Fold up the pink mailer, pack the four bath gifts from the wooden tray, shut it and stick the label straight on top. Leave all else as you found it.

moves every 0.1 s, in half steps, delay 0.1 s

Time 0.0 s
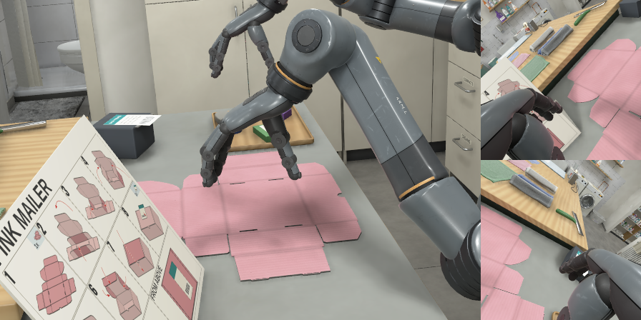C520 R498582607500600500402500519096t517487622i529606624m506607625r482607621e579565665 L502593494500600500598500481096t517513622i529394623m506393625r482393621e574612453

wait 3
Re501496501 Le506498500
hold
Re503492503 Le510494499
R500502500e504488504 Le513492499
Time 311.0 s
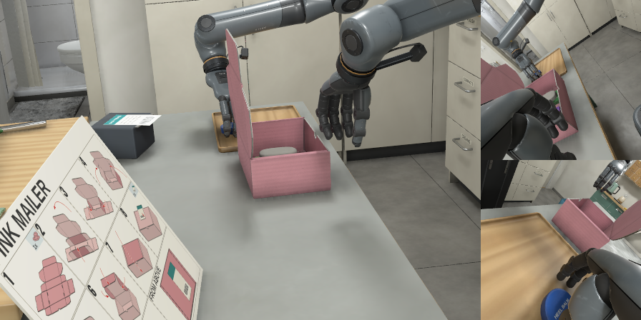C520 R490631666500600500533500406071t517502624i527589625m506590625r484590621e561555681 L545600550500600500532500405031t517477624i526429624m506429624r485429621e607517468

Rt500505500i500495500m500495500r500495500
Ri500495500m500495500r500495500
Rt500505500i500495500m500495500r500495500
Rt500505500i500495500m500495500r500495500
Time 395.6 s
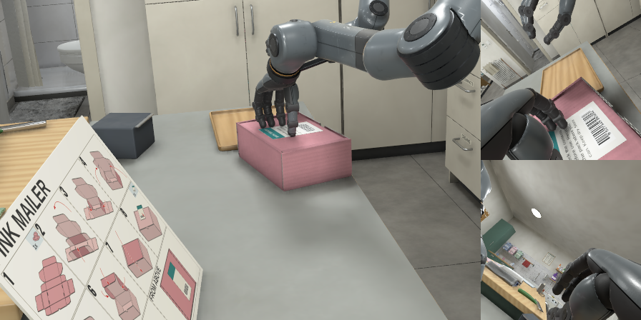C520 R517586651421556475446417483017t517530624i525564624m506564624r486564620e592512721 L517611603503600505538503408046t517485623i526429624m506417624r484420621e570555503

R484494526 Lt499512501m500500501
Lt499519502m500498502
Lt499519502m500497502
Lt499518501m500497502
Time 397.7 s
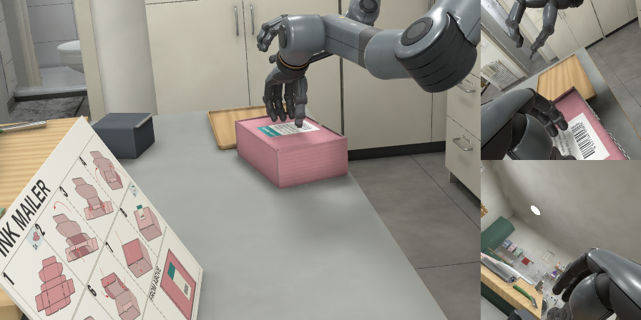C520 R514584656421557476445418484017t517530624i525564624m506564624r486564620e594508721 L523609609504600504537503407034t517479623i526429625m506427625r485427621e570557505

L500516500t499503500i500497500m500499500
L500512500m500499500
Lt500502501
L503502500
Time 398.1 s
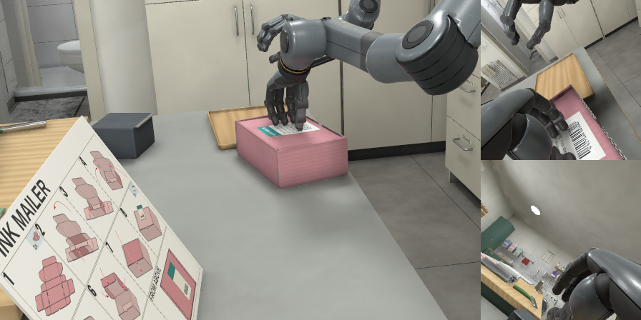C520 R514584656421557476446418484017t517530624i525564624m506564624r486564620e594508721 L523611610504600504537503407031t517477623i526429624m506429624r485428621e570558506

L504488502t500503501m500498501
L514482506m500499501
L529484514t500501500
L532498514m500501500
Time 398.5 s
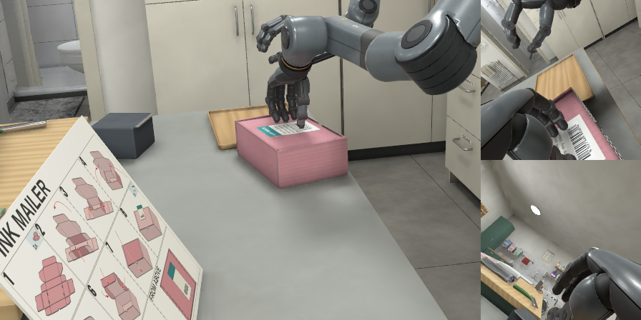C520 R513585656421557476445418484017t517530624i525564624m506564624r486564620e594508721 L524609610504600504537502407035t517479624i526428624m506427625r485428621e570558506

L519510509t500499500
L507518504
L501522501
L499516499
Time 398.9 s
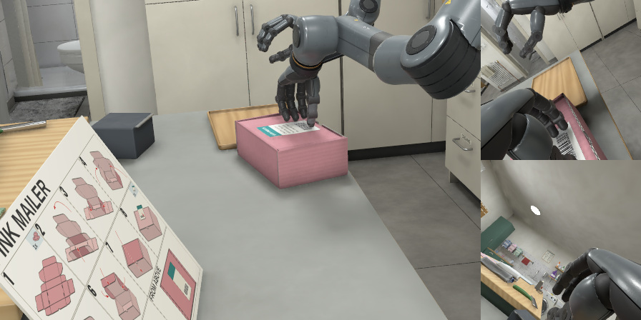C520 R514585656421557476445418484017t517530624i525564624m506564624r486564620e594508721 L529610612504600504537502407034t517479624i526428624m506428625r485428621e572560506

hold
L502504496
L502490493
L505482485
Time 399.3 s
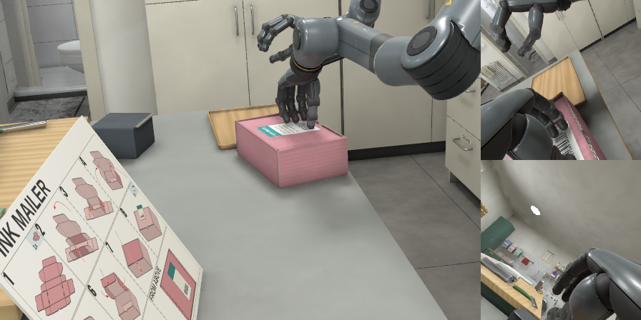C520 R514584656421557476445418484017t517530624i525564624m506564624r486564620e594508721 L529611612504600504537502407033t517478624i526428624m506428625r485428621e572560507

L511484471
L514498468
L508510482
L502518493
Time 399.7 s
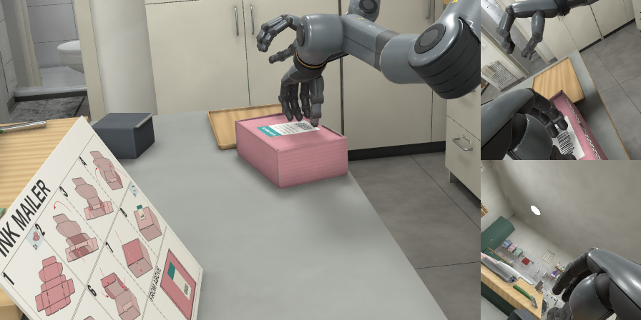C520 R514584656421557476445418484017t517530624i525564624m506564624r486564620e594508721 L531609607504600504537503407033t517478624i526428624m506428625r485428621e575559501

L499520499
L499514501
hold
L500504497
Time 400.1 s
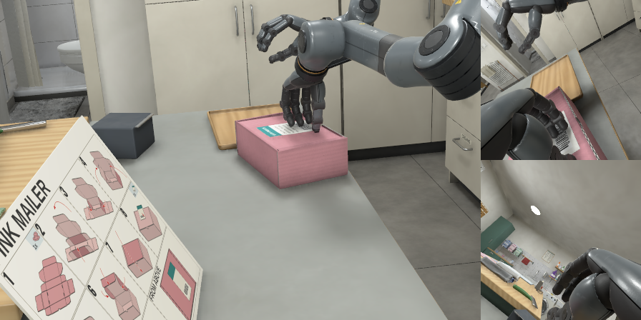C520 R514584656421557476445418484017t517530624i525564624m506564624r486564620e594508721 L531611607504600504537503407034t517479624i526428624m506429624r485428621e576559501

L497490497m500498501
L483482494
L464484487
L453492481
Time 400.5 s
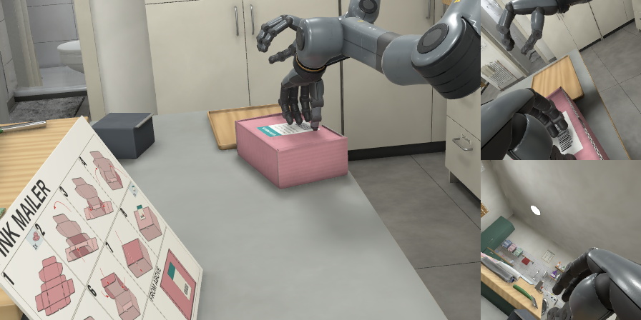C520 R513585656421557476445418484017t517530624i525564624m506564624r486564620e594508721 L530609606504600504537502407034t517478624i526428624m506428625r485428621e575558501

L447496478
L448498480m500501500
L450498481
L462504483
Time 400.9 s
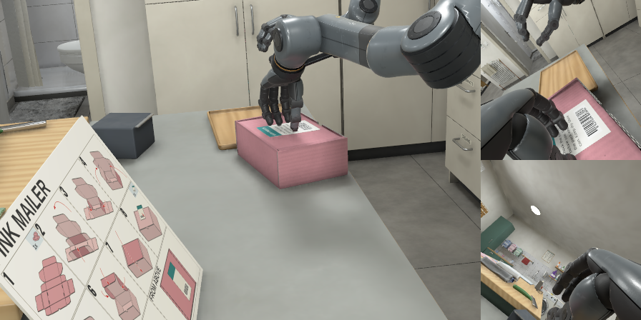C520 R513585656421557476445418484017t517530624i525564624m506564624r486564620e594508721 L519608602504600504537503407034t517478624i526428624m506427625r485428621e570554501

L481512491
L493518498
L497520500
L500516497m500499500
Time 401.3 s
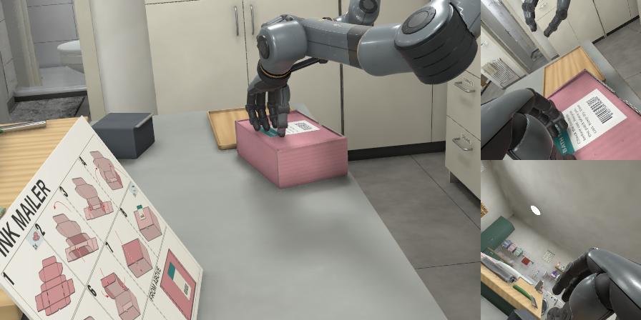C520 R513585656421557476445418484017t517530624i525564624m506564624r486564620e594508721 L513610600504600505537503407033t517478624i526428624m506429625r485428621e569553502

hold
Lm500498500
L500514497499500499500m500498500
hold
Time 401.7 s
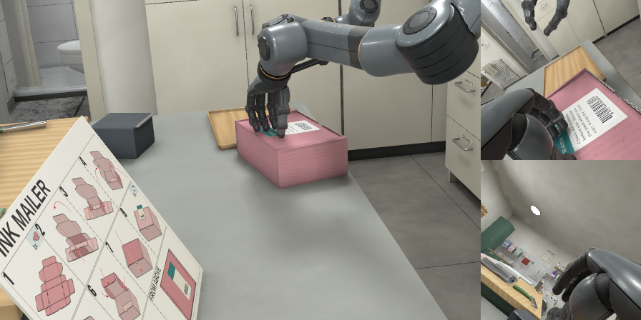C520 R514584656421557476446418484017t517530624i525564624m506564624r486564620e594508721 L513610600503600505537503407033t517478624i526428624m506429624r485428621e569553502

Lt500501500m500498501
hold
L501506499m500498501
L500494500
L495486513t499501500m500497501
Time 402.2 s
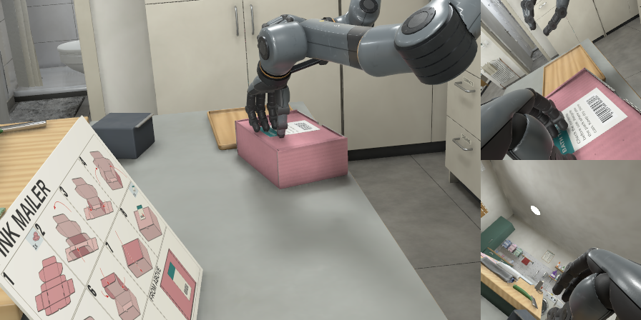C520 R514585656421557476445418484017t517530624i525564624m506564624r486564620e594509721 L513610600504600504537502407033t517478623i526428624m506428624r485428621e569553502

L489486529m500499500
L489496532m500501500
L494510520e488498517
L498516507e497500508
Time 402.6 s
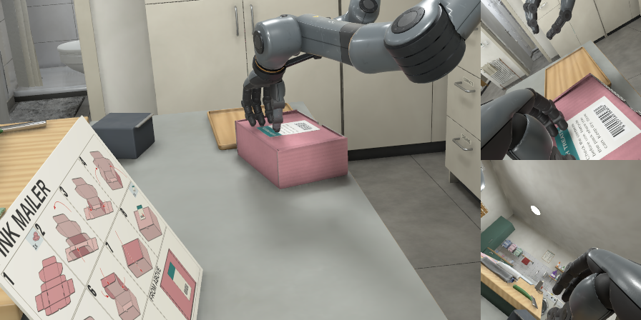C520 R514585656421557476445418484017t517530624i525564624m506564624r486564620e594508721 L511609605504600504537502407035t516479623i526428624m506427625r485428621e566553506

L499518499t501500500
L501516499
Lt501499500
Li500499500
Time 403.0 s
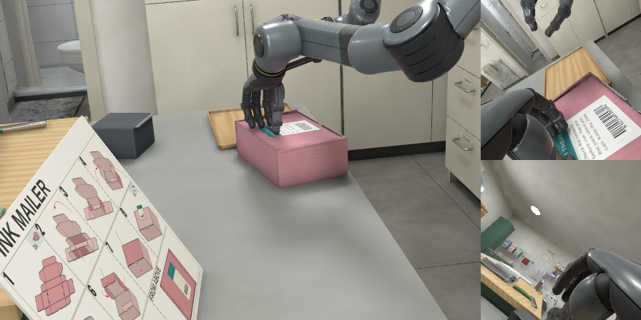C520 R514584656421557476446418484017t517530624i525564624m506564624r486564620e593508721 L511610605503600504537503407035t516479623i526428624m506428624r485428621e565553507

Lt501495500i500501500m500501500
Lt501491499i500504500m500502500
Lt501489498i500505499
hold
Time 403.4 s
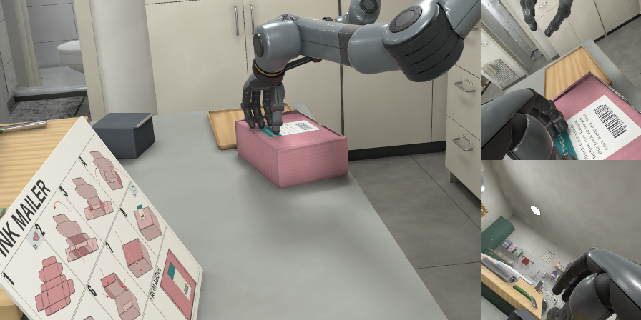C520 R514584656421557476446418484017t517530624i525564624m506564624r486564620e593508721 L511610605503600504537502407032t516479623i526430624m506429624r485428621e565553507

L499514496t501495499i500501500
L493512490t500501501i500498501m500500501
L488512484t500504501m500499501
L484512480t499505501i500498500
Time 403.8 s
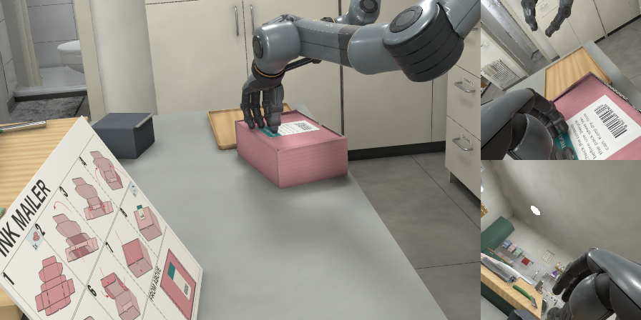C520 R514584657421557476446418484017t517530624i525564624m506564624r486564620e593508721 L510611605503600505536503407023t518470622i525432624m506430623r485428621e565553507

L482512478i500498500
L482512478t498506501m500498501
L485508481
L489502485t497508502i500498501m500498501
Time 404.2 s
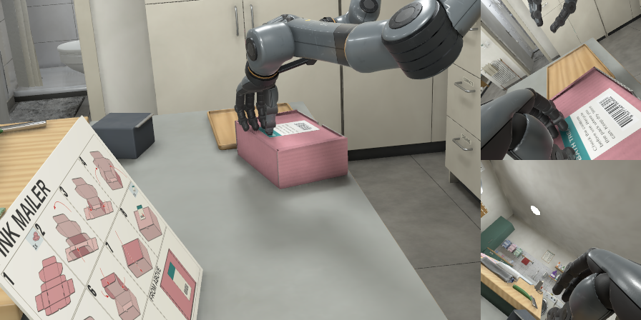C520 R514584657421557476446418484017t517530624i525564624m506564624r486564620e594508721 L507610602503600505537503407026t519472622i526429624m506430624r485428621e565552506

R497500497 L493490490t497508502m500498501
R499500499 L496480496t498508501i500499500
L500478500t500503500
L501486501t500499500
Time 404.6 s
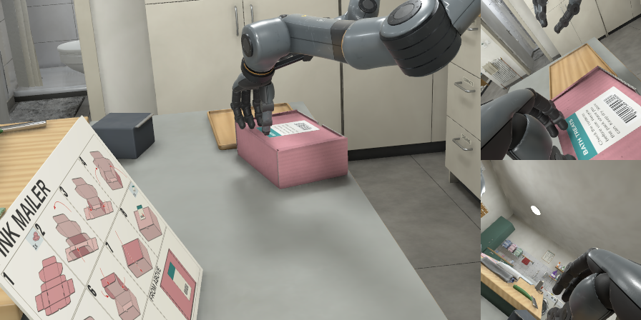C520 R513585656421557476445418484017t517530624i525564624m506564624r486564620e593508721 L506608601504600504537503407036t516480624i526428625m506428625r485428621e564551505

hold
Lt500498500
hold
R500498500t500494500i501506500m500506500r499506501 L500492500t500505500i501494500m500495500r500494500
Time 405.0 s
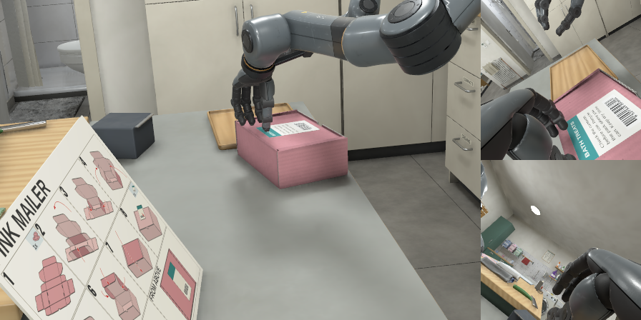C520 R513585656421557476445418484017t517530624i525564624m506564624r486564620e593508721 L506607601504600504537503407034t516479624i526428624m506427625r485428621e564550505

R500496500t500488500i501512500m500512500r499511501 L500478500t500511500i501489500m500489500r499489500
R500494500t500483500i502516500m500515500r499515500 L499464490t500516500i501484500m500484500r499486500
R500494500t500482500i502518500m500516500r498518500 L499456476t500518500i502483500m500483500r499484500
R500494500t500484500i501515500m500516500r499516500 L500456456497500500500t500519500i502484500m500482500r498482500
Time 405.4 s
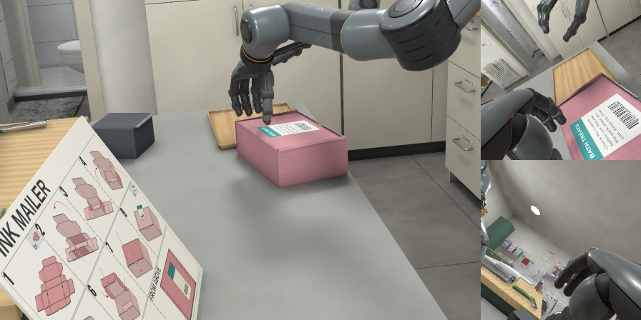C520 R513584656421557476445418484043t517517624i526577624m506576624r485577621e594508721 L506601599504600504537503407060t516491624i527415625m506415625r484415621e564548503

R501494499 L499460435496500501500m500488500r499488500
R501494499 L500464424497500503500i501494500r499493500
R501494499 L500466418
R500494500 L498466422497500500500
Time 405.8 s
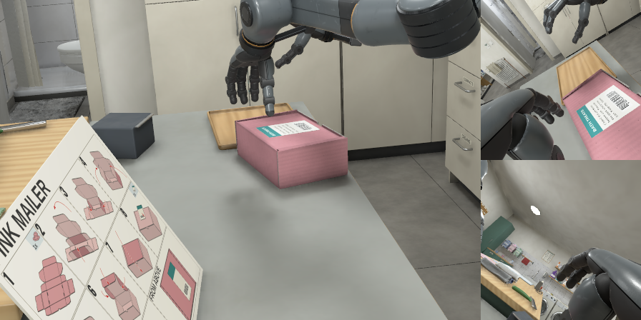C520 R513582656421557476445418484069t517504624i527589624m506590624r484590621e594507721 L506592585502600502537501407090t516507624i528401625m506400625r483401621e568542494

R500494500 L498468428496500501500
R500494500 L499474438
R500494500 L499478449499500501500
R500496500 L498484466
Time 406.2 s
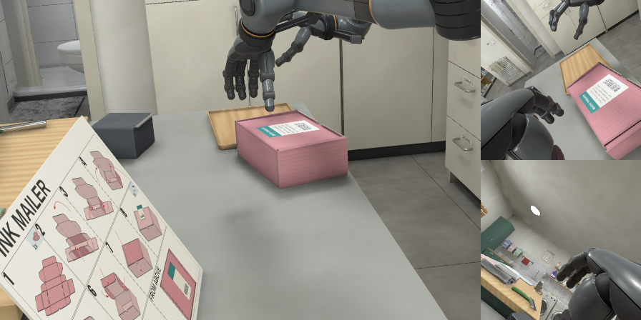C520 R514581656421557476445418484069t517503624i527589624m506590624r484590621e595506721 L505585570500600500537500407090t516507624i528400625m506400625r483400621e574535484

L499494484
L500500497499500499500
hold
hold
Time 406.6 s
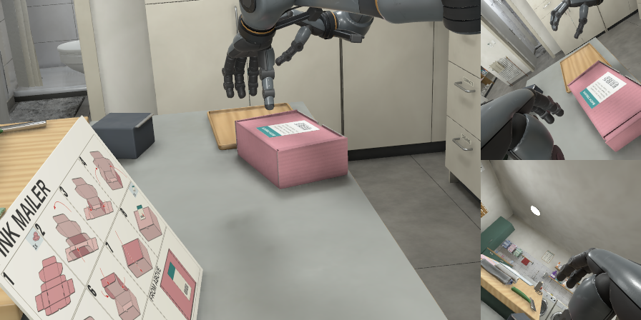C520 R513581656421557476445418484069t517503624i527589624m506590624r484590621e595505721 L505584567500600500537500407090t516507624i528400625m506400625r483400621e576533482

hold
hold
R501498501
R501498501
hold
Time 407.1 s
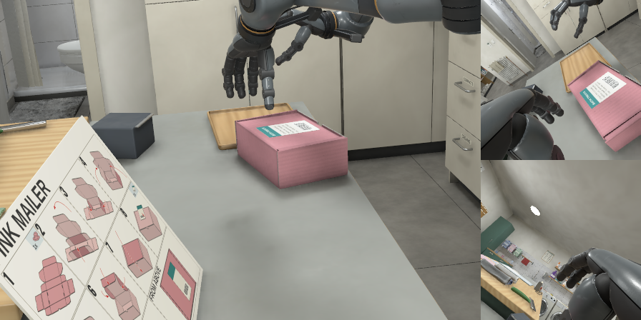C520 R514581657421557476445418484069t517503624i527589624m506590624r484590621e595505721 L505584567500600500537500407090t516507624i528400625m506400625r483400621e576533482

hold
hold
hold
hold
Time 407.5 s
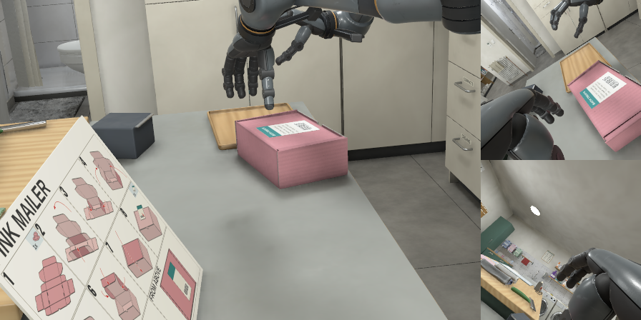C520 R514581657421557476445418484069t517503624i527589624m506590624r484590621e595505721 L505584567500600500537500407090t516507624i528400625m506400625r483400621e576533482

hold
hold
hold
hold
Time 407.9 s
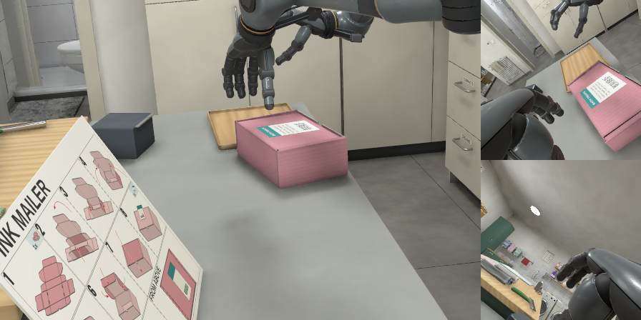C520 R514581657421557476445418484069t517503624i527589624m506590624r484590621e595505721 L505584567500600500537500407090t516507624i528400625m506400625r483400621e576533482

done
